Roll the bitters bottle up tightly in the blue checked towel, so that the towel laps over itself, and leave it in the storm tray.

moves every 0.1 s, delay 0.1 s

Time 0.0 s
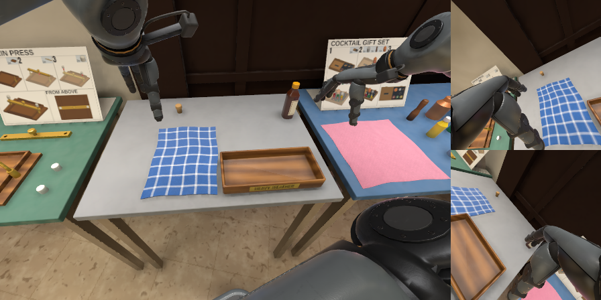C548 R574578360499600500457500590096t517487622i529606624m506607625r482607621e605506257 L461559338500600500543500410096t517513622i529394623m506393625r482393621e400527266

hold
B502500495
B506500481
R500500500 B512500462
R502501501 L501501502 B518499446
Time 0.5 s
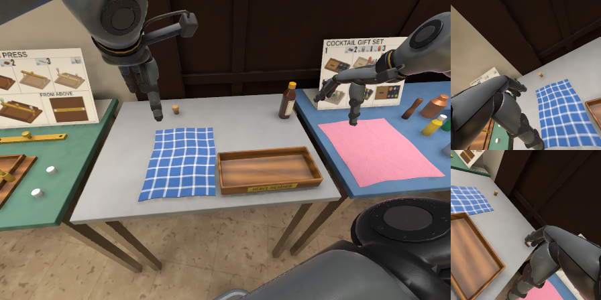C548 R574578361500600500457500590096t517487622i529606623m506607625r482607621e605506259 L461559339500600500543500410096t517513622i529394623m506393625r482393621e400527264

L503501503 B521499436
B522499435
R501500500 B521499440
B517499450
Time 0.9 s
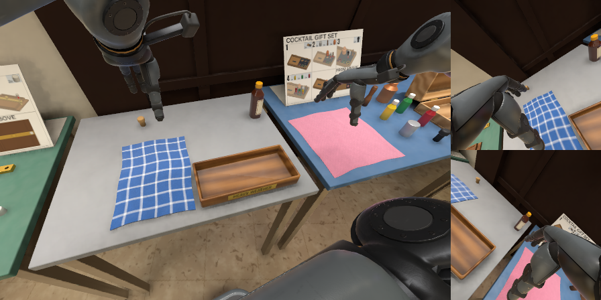C548 R575579360499600500457500590096t517487622i529606623m506607625r482607621e604506257 L462559339500600499543499410096t517513622i529394623m506393625r482393621e399527262

B512499465
R499499498 L499499497 B506500484
R498499499 L498499497
hold
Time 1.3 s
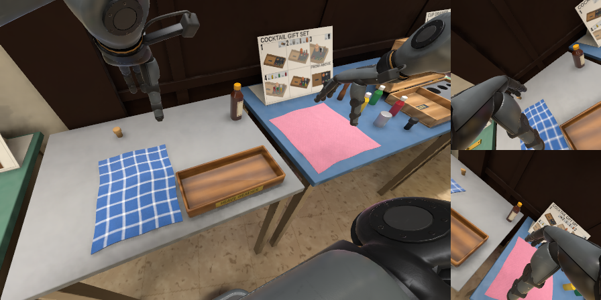C548 R575579360499600500457500590096t517487622i529606623m506607625r482607621e604506256 L461559338500600499543500410096t517513622i529394623m506393625r482393621e400527266

hold
hold
hold
hold
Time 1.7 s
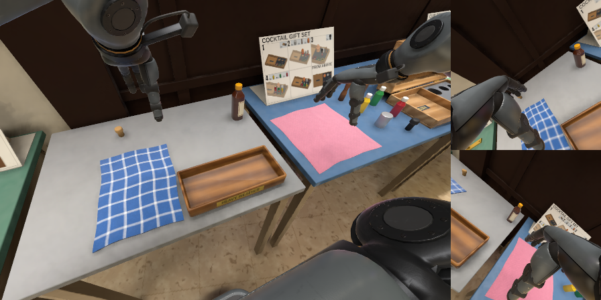C548 R574578360499600500457500590096t517487622i529606623m506607625r482607621e605506257 L461559338500600500543500410096t517513622i529394623m506393625r482393621e400527266

hold
hold
R500498500 L500498499
R500493500e500494500 L500493500e500494500
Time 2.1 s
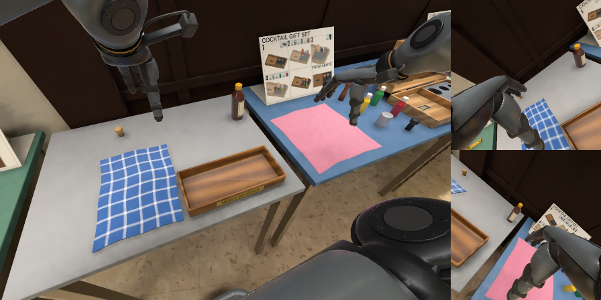C548 R574578360499600500457500590096t517487622i529606623m506607625r482607621e605506257 L461559338500600500543500410096t517513622i529394623m506393625r482393621e400527266

R500486500e500485500 L500486500e500485500
R500479499e500479500 L500479500e500479500
R500474499e499477499 L500474499e501476500
R500474499e499478499 L500475499e501477500
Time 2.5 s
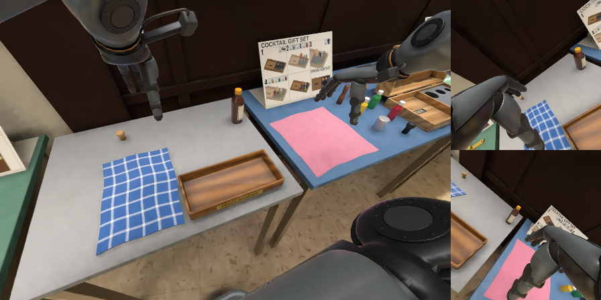C548 R574578360499600500457500590096t517487622i529606623m506607625r482607621e604507257 L461558338500600499543500410096t517513622i529394623m506393625r482393621e400528266

R500477500e500479500 L500477500e500479500
R500479501e500479500 L500478501e500479500
R500481501e500480501 L500480500e500480500
R500482500e500480500 L500481500e500480500
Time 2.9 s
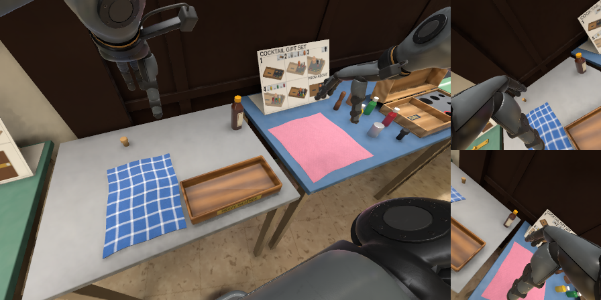C548 R574577360499600500457500590096t517487622i529606623m506607625r482607621e604507257 L461557338500600499543500410096t517513622i529394623m506393625r482393621e400528266

R500486499e501481501 L500486500e499483500
R500493499e501489501 Le499490500
hold
hold
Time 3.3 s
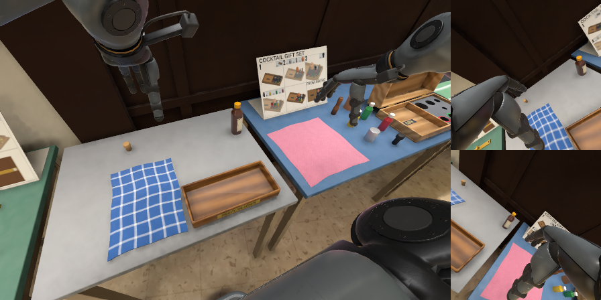C548 R575579360499600500457500590096t517487622i529606623m506607625r482607621e605506257 L461559339500600500543500410096t517513622i529394623m506393625r482393621e400527266

hold
hold
hold
L501500498500500499500
L504502498499501496500
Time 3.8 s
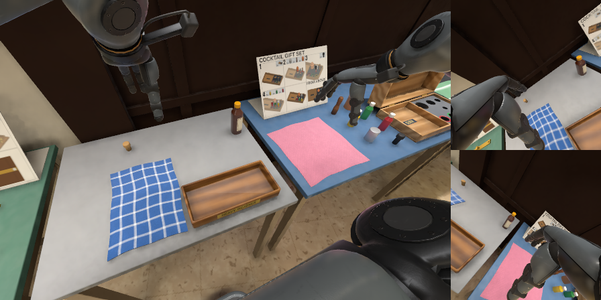C548 R575578360499600500457500590096t517487622i529606623m506607625r482607621e604506257 L461559338500600500543500410096t517513622i529394623m506393625r482393621e400527266

L509505496498501491500
L514507494497501486500e493510497
L518508492496501481500e491513496
L522507489495501476500e490517495
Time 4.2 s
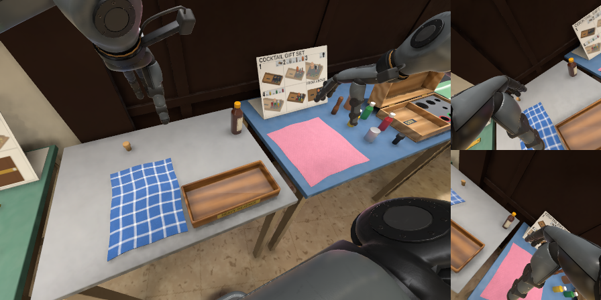C548 R575578360499600500457500590096t517487622i529606623m506607625r482607621e604506257 L466561337512599497541492409096t517513622i529394623m506393625r482393621e398530265

L527504486494500471500e488522493
L528498484492498466500e487525491
L528490482490496461500e486527488
L526481482487494457500e485530485
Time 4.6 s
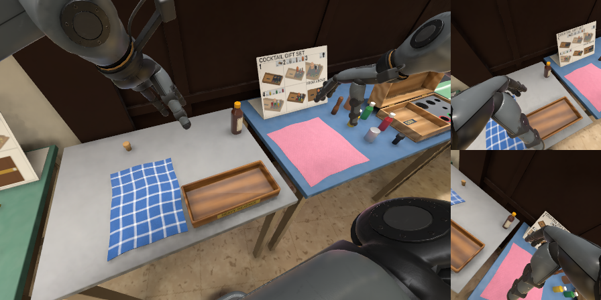C548 R574578360499600500457500590096t517487622i529606623m506607625r482607621e604506257 L478562331552585490533469411096t517513622i529394623m506393625r482393621e393539262

L520471484485491453500e485534482
L511461488482488450500e485535478
L499453493478486447500e486534475
L483448501475484445500e487536471
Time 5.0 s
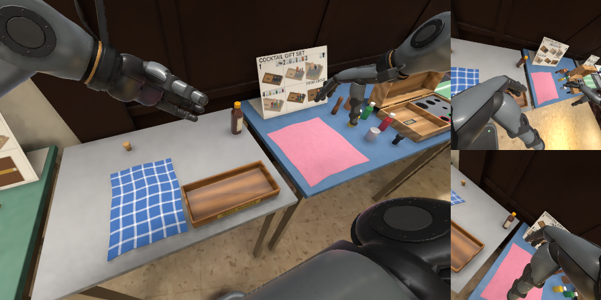C548 R575579360499600500457500590096t517487622i529606623m506607625r482607621e605506257 L489549325594531488511436424096t517513622i529394623m506393625r482393621e387553254

L465448510472482444500e488536467
L446453517469480442500e490534463
L428465524466479441500e492533460
L413481528464479440500e495530458
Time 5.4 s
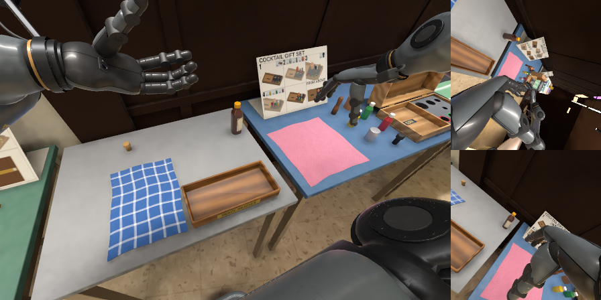C548 R575578360499600500457500590096t517487622i529606623m506607625r482607621e604506257 L475524329585452519466420451096t517513622i529394623m506393625r482393621e382566241

L402502529462478440500e497527455
L397525526461477441500e500524455
L397548519460477442500
R500500500 L402569509460477443500
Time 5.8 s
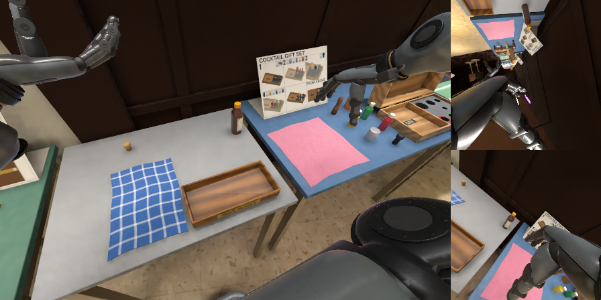C548 R575578360499600500457500590096t517487622i529606623m506607625r482607621e605506257 L432523342512431572418452468096t517513622i529394623m506393625r482393621e380576222

L413585497460476446500e505511457
L427596483460475448500
L441600470461475451500e506501460
L451590460465475454500e507500465
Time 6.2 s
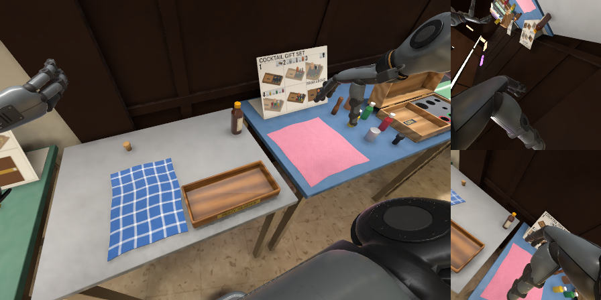C548 R574578360499600500457500590096t517487622i529606623m506607625r482607621e605506257 L393560341450499587413501450096t517513622i529394623m506393625r482393621e382580203

L458573455470475458500e507499470
L463555453474475461500e507499475
L468540454478475465500e506498480
L475530455481477468500e506498482
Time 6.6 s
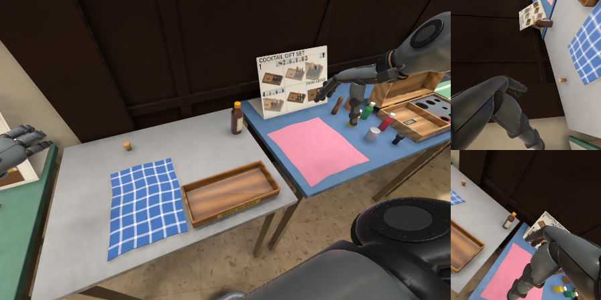C548 R574578360499600500457500590096t517487622i529606623m506607625r482607621e605506257 L374594321446566552446520418096t517513622i529394623m506393625r482393621e385580189

L482522458483480471500e505497484
L489516461486483475500e505497485
L494512464487485478500
L498509469489487480500
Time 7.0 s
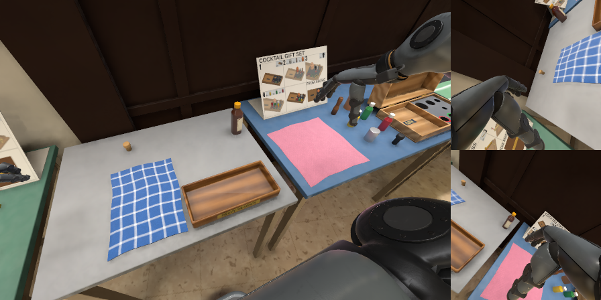C548 R574579360499600500457500590096t517487622i529606623m506607625r482607621e605506257 L367606301471594520481514403096t517513622i529394623m506393625r482393621e388579182

L500505474491490484500
L501503479492493487500
L502502485494494490500
L502501490496496494500
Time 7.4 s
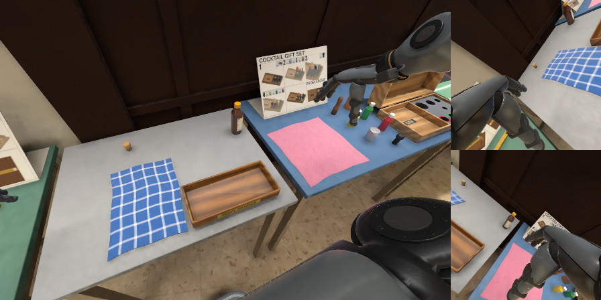C548 R574578360499600500457500590096t517487622i529606623m506607625r482607621e605506257 L368609289494600504499504400096t517513622i529394623m506393625r482393621e390578178

L501500495
L500500499499500499500
hold
hold
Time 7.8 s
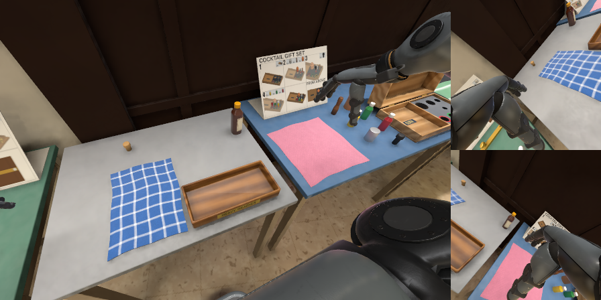C548 R574578360499600500457500590096t517487622i529606623m506607625r482607621e604506257 L368609286500600500502500400096t517513622i529394623m506393625r482393621e390578177

hold
R493503507501503503500
R485506514502507507500
R479509520503510510500 L500500500
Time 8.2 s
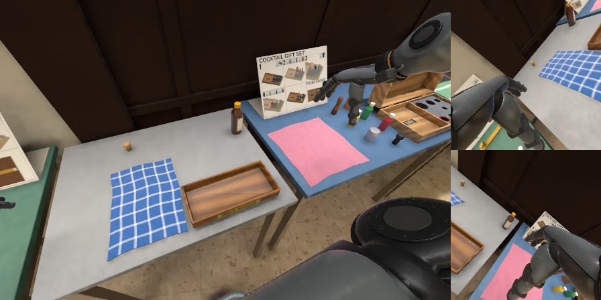C548 R573579362498600501459498591096t517487622i529606623m506607625r482607621e605506258 L368609286500600500502500400096t517513622i529394623m506393625r482393621e390578177

R475510524504511511500
R473510525505512512500
R472511525505513512500
R473511524505513513500
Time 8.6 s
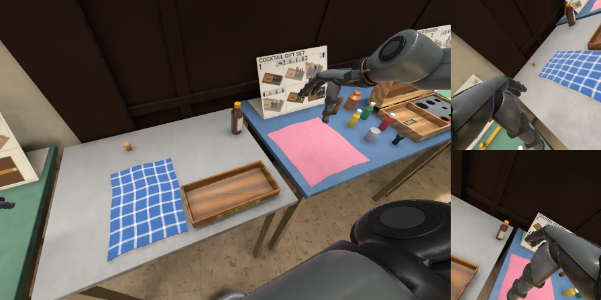C548 R563583371482598507475489596096t517487622i529606623m506607625r482607621e605507267 L368609286500600500502500400096t517513622i529394623m506393625r482393621e390578177

R474511523505513513500
R475510522505513513500
R475510520505513512500e496505524
R476510518505513512500e501513523
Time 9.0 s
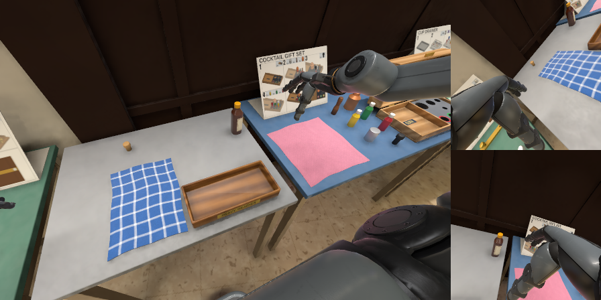C548 R551587381466593517497480598096t517487622i529606623m506607625r482607621e604508278 L368609286500600500502500400096t517513622i529394623m506393625r482393621e390578177

R479512516505514512500e507522522
R478511516505514513500e512531522
R479511516505513513500e515542522
R481511516505513512500
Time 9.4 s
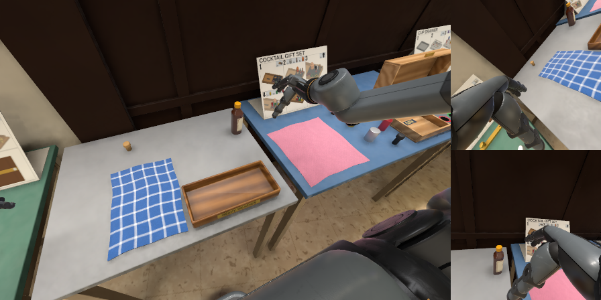C548 R540591389454584531520476595096t517487622i529606623m506607625r482607621e606517288 L368609286500600500502500400096t517513622i529394623m506393625r482393621e390578177

R484510515505514512500
R486510514505514513500
R485510513505513513500
R485511512505513512500
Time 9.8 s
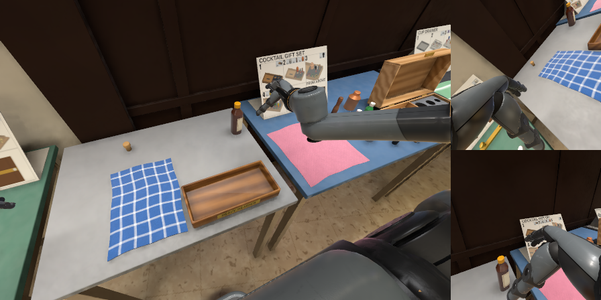C548 R533595396447572545543477587096t517487622i529606623m506607625r482607621e612543295 L368609286500600500502500400096t517513622i529394623m506393625r482393621e390578177

R486511513505513512500
R486512512505513513500e484557510
R487513511504513513500e480558506 L499500499
R490513511504513513500e476557502
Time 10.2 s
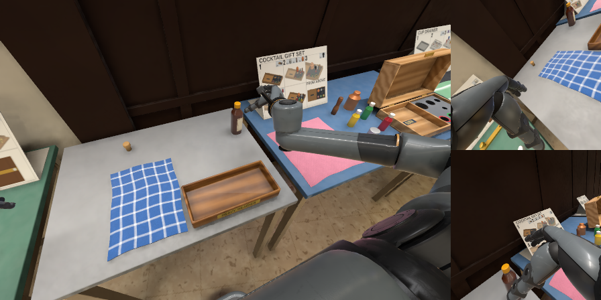C548 R527599402445558560563482575096t517487622i529606623m506607625r482607621e608569300 L368609286500600500502500400096t517513622i529394623m506393625r482393621e390578177

R492513511505513512500e472553499
R493515510505513512500e469549497 L501500501
R492519510505513512500e465546495
R492532509504511511500e460548489 L500500500
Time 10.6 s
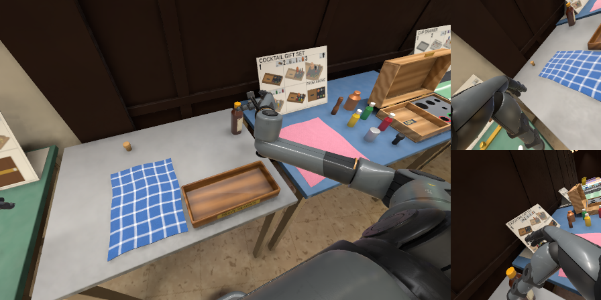C548 R523605407449544574579491561096t517487622i529606623m506607625r482607621e596592301 L368609286500600500502500400096t517513622i529394623m506393625r482393621e390578177

R493542507503509509500e458547482
R496547503502505506500e462540477
R499546500e468531476
R501539498e476521481
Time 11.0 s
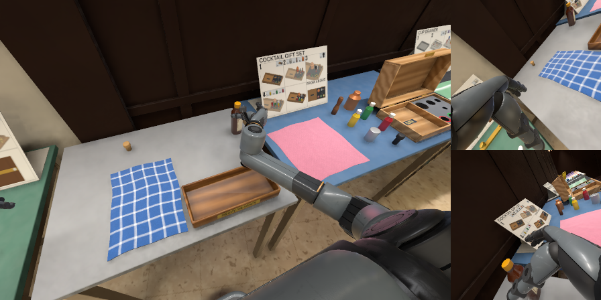C548 R521620411454535582587500549096t517487622i529606623m506607625r482607621e580611293 L368609286500600500502500400096t517513622i529394623m506393625r482393621e390578177

R501529498e482513487
R500516500e490506494
hold
hold
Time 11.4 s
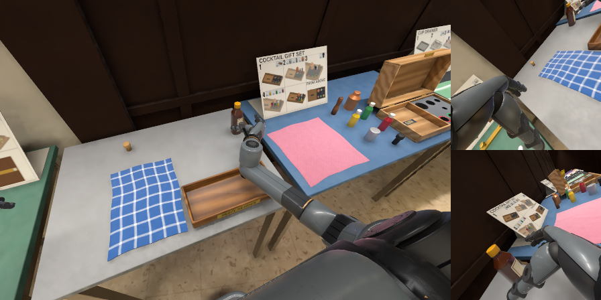C548 R521634411454534582587500549096t517487622i529606623m506607625r482607621e572617287 L368609286500600500502500400096t517513622i529394623m506393625r482393621e390578177

hold
R496503509t500502501i500498501m500497500r500497500e488502505
R491507519t500504501i500496501m500495500r500495500e476503510
R488509524m500495500r500495500e471502513
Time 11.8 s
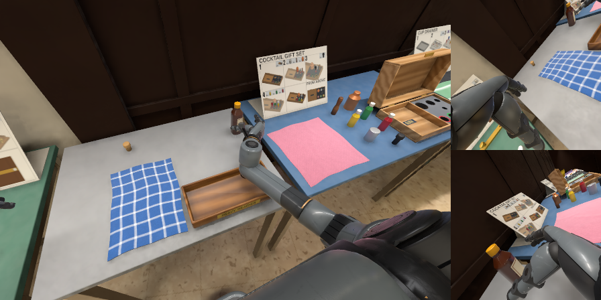C548 R520634412454534582587500549096t517488622i529606624m506606625r482606621e570617288 L368609286500600500502500400096t517513622i529394623m506393625r482393621e390578177

R487509524t500504501i500497501m500499500e471499515
R488509522t500502501m500499500
R490509521i500499500m500499500
R493508518
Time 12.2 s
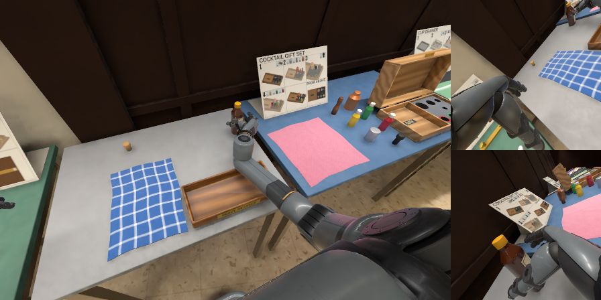C548 R515638422454534582587500549093t517492623i529602625m506602625r483601621e558617294 L368609286500600500502500400096t517513622i529394623m506393625r482393621e390578177

R494505514
R496503508e490497506
hold
hold
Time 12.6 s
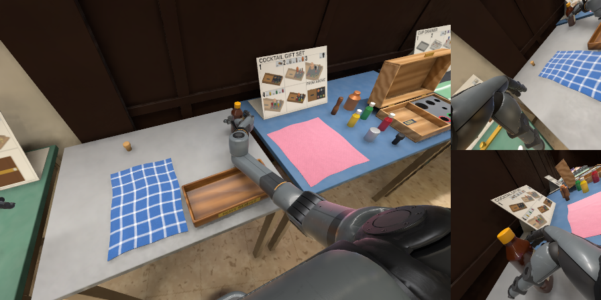C548 R512640429454534582587500549092t517493624i529601625m506601625r483601621e552614301 L368609286500600500502500400096t517513622i529394623m506393625r482393621e390578177

hold
Rt500505500i499494500m500494500r500495500
Rt500511500i499489500m500489500r501489500
Rt500511500i499488500m500488500r501488500
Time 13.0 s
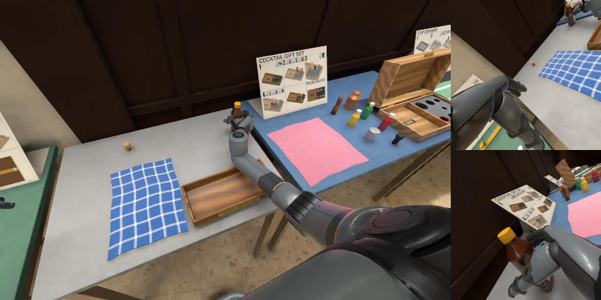C548 R511640429453534582587500549085t517496624i528597625m506598625r483598621e552614301 L368609286500600500502500400096t517513622i529394623m506393625r482393621e390578177

Rt500510500i499489500m500488500r501488500
Rt499511500i499488500m500488500r501488500
Rt499511500i499489500m500488500r501488500
Rt500509500i499489500m500488500r501489500
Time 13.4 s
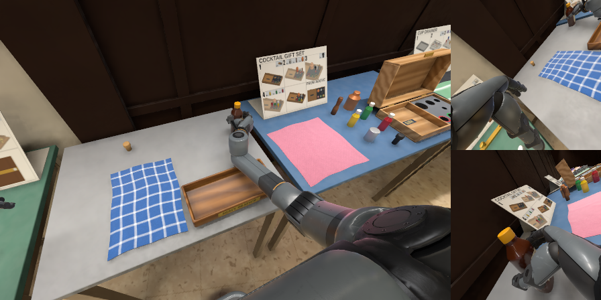C548 R511640429453534582587500549055t517510624i527582625m506582625r484582621e552614301 L368609286500600500502500400096t517513622i529394623m506393625r482393621e390578177

Rt500509500i500501500m500501500r500495500
Rt501508499i500496499m500499499
Rt502524495i499488497m500495498r500497499
Rt503537489i498478495m500488497r500494499
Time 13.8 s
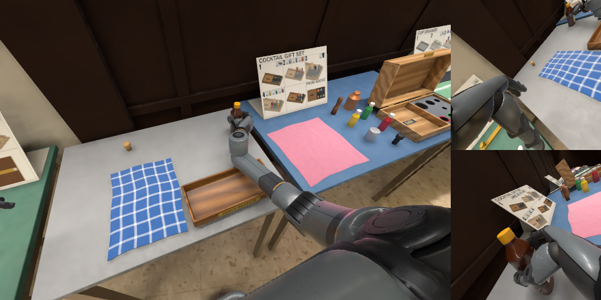C548 R511640429453534582587500549047t517515624i526578625m506579624r485577621e552614301 L368609286500600500502500400096t517513622i529394623m506393625r482393621e390578177

Rt503538488i498478495
Rt503540487i498475494m500484497
hold
Rt503538488m500485497
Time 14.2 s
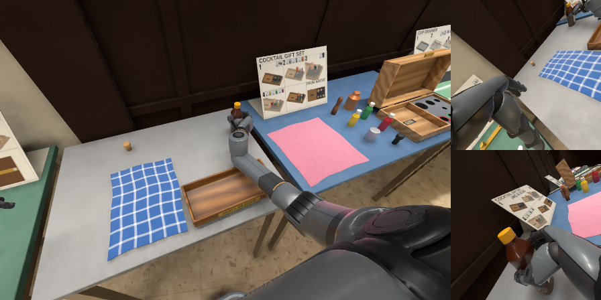C548 R511640429453534582587500549044t517516624i526576624m506577624r485576621e552614301 L368609286500600500502500400096t517513622i529394623m506393625r482393621e390578177

Rt503535489i498479495m500487497
Rt502531492i499482497m500489498r500495499
Rt502528493i499484497m500490498r500496499
R501498499t502525494i499485497m500491498
R501489499t502523495i499487497r500497500
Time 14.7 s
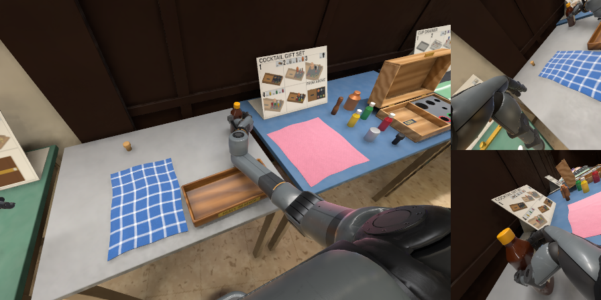C548 R511640429454534582587500549044t516515624i526576625m506577625r485576621e552614301 L368609286500600500502500400096t517513622i529394623m506393625r482393621e390578177

R501478500t502522496m500492498
R500468500t503524496
R499465499t503527495i499486498m500491498r500496499
R500467499t504529494
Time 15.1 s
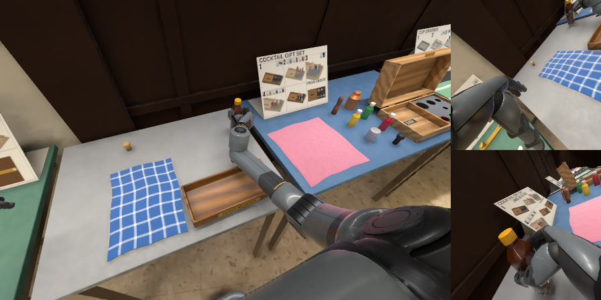C548 R512633428454534582587500549045t516514623i526575624m506576624r485576621e553615298 L368609286500600500502500400096t517513622i529394623m506393625r482393621e390578177

R500477500t504531493i499485497m500490498r500496499
R500490500
hold
Rt504529494
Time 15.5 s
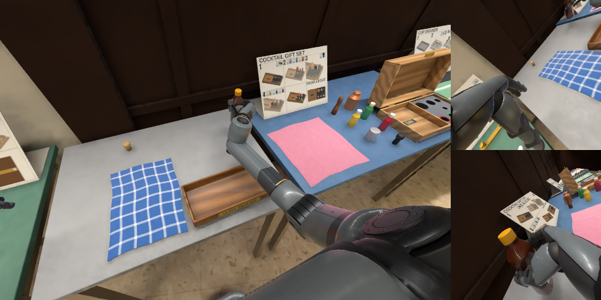C548 R512623428454534582587500549044t516515624i526575625m506576625r485576621e553615299 L368609286500600500502500400096t517513622i529394623m506393625r482393621e390578177

hold
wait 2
R499498499
hold
hold
